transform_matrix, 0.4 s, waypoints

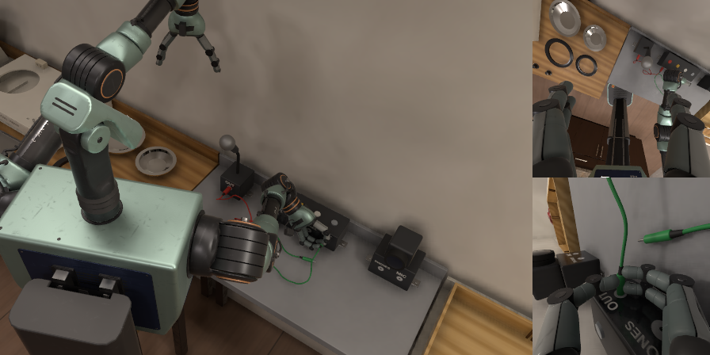R 496 -430 38, -31 -72 -62, 17 60 -78, 3, tips 0 -11 128, 12 9 130, -12 9 130. L 624 10 535, 0 0 -100, 0 -100 0, 126, tips 0 75 145, 12 -74 147, -12 -74 147. Base. Camera -461 -329 1327, 68 7 -73, 17 -98 7
right matrix: -0.935 0.174 -0.309 0.496 0.349 0.597 -0.723 -0.430 0.059 -0.784 -0.619 0.038; gripper: 0.003; thumb: 0.000 -0.011 0.128; index: 0.012 0.009 0.130; middle: -0.012 0.009 0.130
left matrix: 1.000 -0.001 -0.004 0.624 -0.001 -1.000 0.004 0.010 -0.004 -0.004 -1.000 0.535; gripper: 0.126; thumb: 0.000 0.075 0.145; index: 0.012 -0.074 0.147; middle: -0.012 -0.074 0.147
base: 0.000 0.000 0.000

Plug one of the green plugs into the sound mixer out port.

right matrix: -0.934 0.173 -0.312 0.493 0.352 0.597 -0.721 -0.429 0.061 -0.784 -0.618 0.037; gripper: 0.022; thumb: 0.000 -0.021 0.130; index: 0.012 0.019 0.130; middle: -0.012 0.019 0.130
left matrix: 1.000 -0.001 -0.002 0.624 -0.001 -1.000 0.003 0.010 -0.002 -0.003 -1.000 0.535
